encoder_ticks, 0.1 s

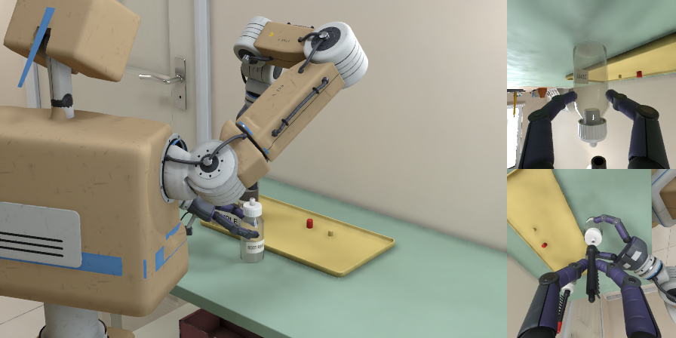R joints 144 40 -116 117 -69 31 37, 378 -246 214, 16 13 -98, -65 76 0, 7, tips 0 -12 146, 0 12 146. L joints 75 -7 -96 84 -18 -25 -7, 372 -247 75, 27 -84 -47, 95 31 0, 43, tips 0 30 146, 0 -30 145. Torso joints 416. Base. Camera -1236 -714 838, 90 26 -35, 28 -96 0
3685,2501,725,3380,1259,2398,2471,7,0,-12,146,0,12,146,2903,1964,954,3009,1845,1763,1970,43,0,30,146,0,-30,145,416,0,0,2048

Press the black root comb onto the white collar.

3683,2502,725,3378,1260,2400,2471,0,0,2,139,0,-9,136,2903,1963,954,3008,1845,1763,1970,29,0,2,136,0,8,130,416,0,0,2048
